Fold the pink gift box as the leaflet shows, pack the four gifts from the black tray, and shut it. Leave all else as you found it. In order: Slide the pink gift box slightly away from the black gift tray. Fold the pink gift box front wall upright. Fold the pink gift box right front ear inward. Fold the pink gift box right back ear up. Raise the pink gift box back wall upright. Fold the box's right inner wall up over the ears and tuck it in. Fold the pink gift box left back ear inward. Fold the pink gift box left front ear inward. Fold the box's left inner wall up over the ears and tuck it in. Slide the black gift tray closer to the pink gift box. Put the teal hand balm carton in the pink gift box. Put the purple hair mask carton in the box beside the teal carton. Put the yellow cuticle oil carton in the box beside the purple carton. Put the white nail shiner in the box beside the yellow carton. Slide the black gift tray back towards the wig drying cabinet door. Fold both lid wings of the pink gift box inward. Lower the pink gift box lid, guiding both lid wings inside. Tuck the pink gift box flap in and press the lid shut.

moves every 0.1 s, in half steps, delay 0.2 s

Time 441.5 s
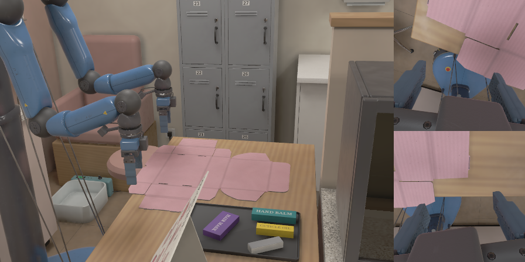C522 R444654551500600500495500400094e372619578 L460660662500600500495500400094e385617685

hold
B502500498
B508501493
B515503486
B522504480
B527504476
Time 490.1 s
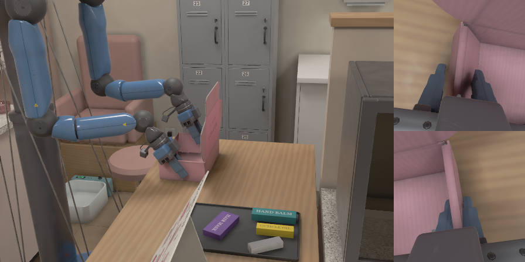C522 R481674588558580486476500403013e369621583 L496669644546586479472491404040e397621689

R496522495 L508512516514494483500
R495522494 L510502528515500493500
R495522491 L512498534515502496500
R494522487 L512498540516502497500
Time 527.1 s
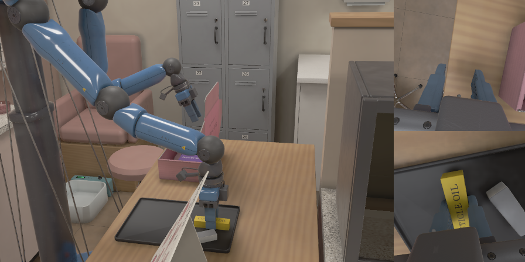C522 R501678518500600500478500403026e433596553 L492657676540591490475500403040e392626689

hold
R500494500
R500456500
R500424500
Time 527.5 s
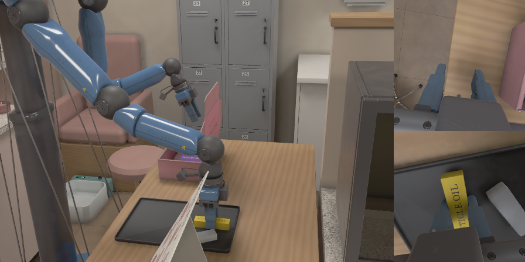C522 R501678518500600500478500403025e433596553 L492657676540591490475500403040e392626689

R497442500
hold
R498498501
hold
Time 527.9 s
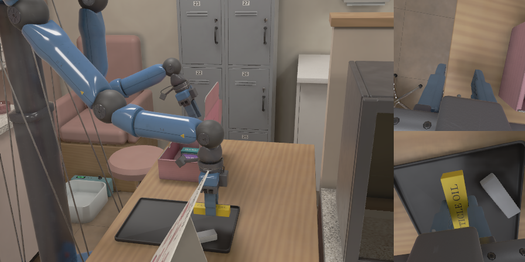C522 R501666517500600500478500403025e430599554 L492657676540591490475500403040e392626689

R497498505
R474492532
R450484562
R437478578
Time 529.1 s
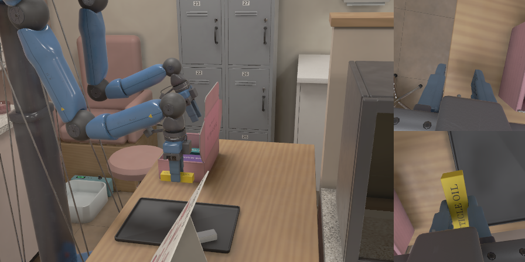C522 R475657554501600499476500403025e402621575 L492657676539591490475500403040e392626689

R507494600
R522498599503502500500
R530500600
R533500597501500504500
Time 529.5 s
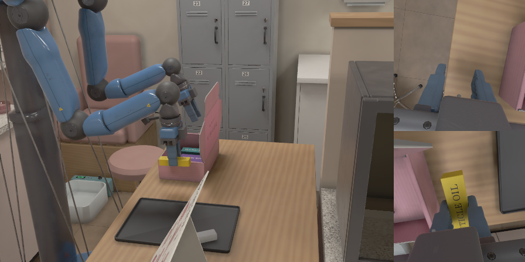C522 R474656576504600499476500403025e396623581 L492657676540591490475500403040e392626689

R533498597501500507500
R532500595501502504500
R530508590501502502500
R518528560
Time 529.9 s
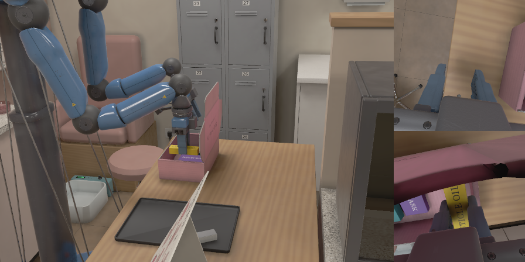C522 R481656598500600499475500403025e404620587 L492657676540591490475500403040e392626689

R508552525
R501572504
R499578498
R499566498
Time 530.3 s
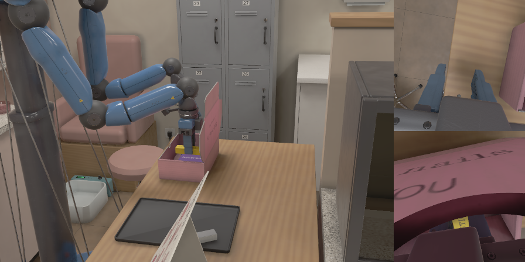C522 R485664609500600500474499403025e408618592 L492657676540591490475500403040e392626689

R500548500502500499508
R501526502
R500508500
hold
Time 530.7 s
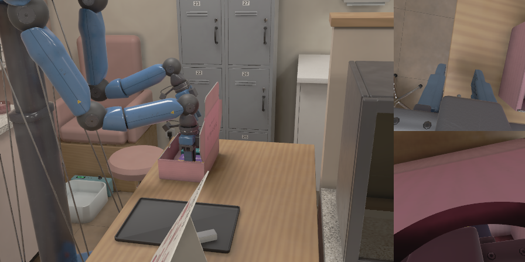C522 R485678608500600500474500403025e407619591 L492657676540591490475500403040e392626689

hold
R500500500
hold
hold
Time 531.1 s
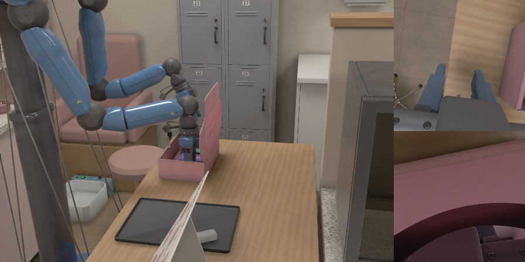C522 R485678608500600500474500403033e406619591 L492657676540591490475500403040e392626689

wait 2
R497454500
R494410499
R495402497
R492416491498498501515
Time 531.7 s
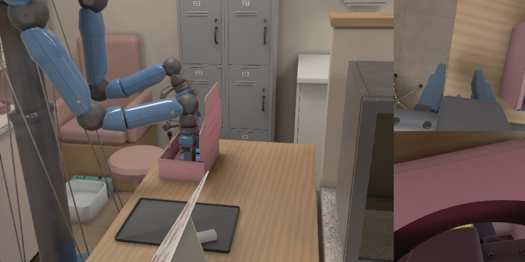C522 R485674608500600500474500403033e406619591 L492657676540591490475500403040e392626689

R488444463498494501500
R479474434500492500500
R474492412500490497500
R471498402501486494500
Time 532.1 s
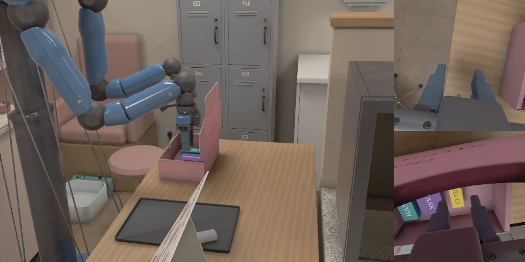C522 R483656605500600500476500403034e407619590 L492657676540591490475500403040e392626689

R470500398499486496500
R470500398497488497500
R471500399496486498500
R477502400497486500500
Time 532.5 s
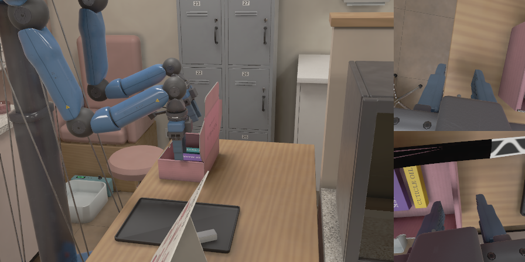C522 R477655584503600501486501401048e399622584 L492657676540591490475500403040e392626689

R486502398498486501500
R493504394498486504500
R505506395498486507500
R516506396499486506500
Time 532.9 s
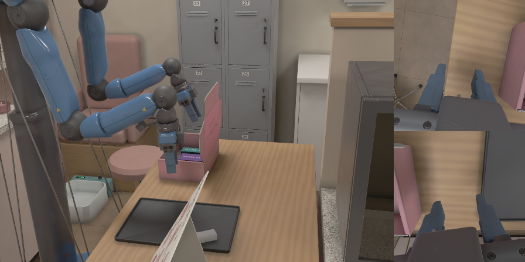C522 R472656561504600500496500400048e395623578 L492657676540591490475500403040e392626689

R528508399500486503500
R536508403498488501500
R542508403498488501500
R543510405498486501500
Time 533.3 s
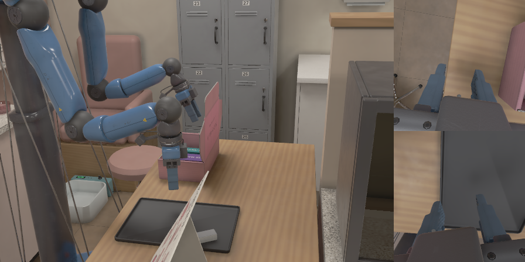C522 R474657538500600501507501400048e404619570 L492657676540591490475500403040e392626689

R545510406499486498500
R546510405499488498500
R545508406499488498500
R539508416499488498500
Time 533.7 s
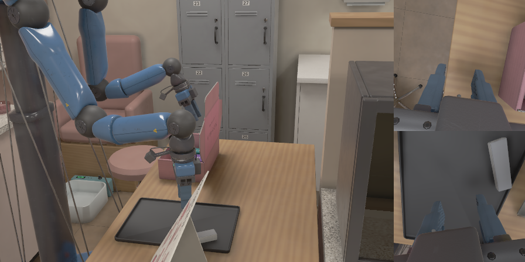C522 R483660517500600501517501402048e416611558 L492657676540591490475500403040e392626689

R526504450
hold
hold
hold
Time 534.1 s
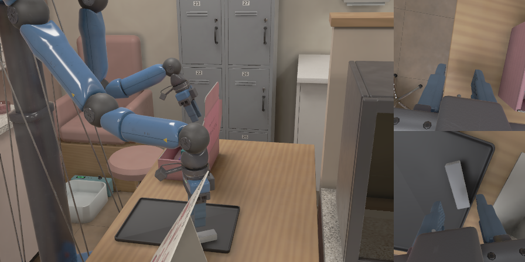C522 R491662500500600501525501403048e426598546 L492657676540591490475500403040e392626689

hold
hold
hold
R503500500
